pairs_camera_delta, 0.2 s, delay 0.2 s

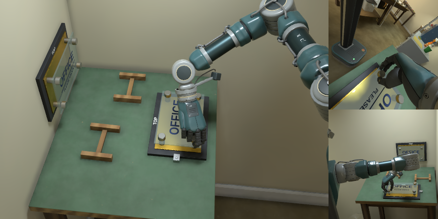R 98 90 1298, -1 68 73, 28 70 -65, 22, tips 15 28 125, 24 65 125, 6 64 126, -10 40 66, -22 39 60. Base. Camera 1919, 1 -68 -73

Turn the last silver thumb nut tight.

position x=-1 y=+1 z=-2 rotation rx=-0.1 ry=+2.6 rz=+2.6 grip=-17 thumb thumb_x=+1 thumb_y=+6 thumb_z=-1 index index_x=+0 index_y=-5 index_z=+0 middle middle_x=+0 middle_y=-5 middle_z=-1 ring ring_x=+0 ring_y=+0 ring_z=+0 little little_x=+0 little_y=+0 little_z=+0 | base forward=+0 left=+0 turn_left=+0.0
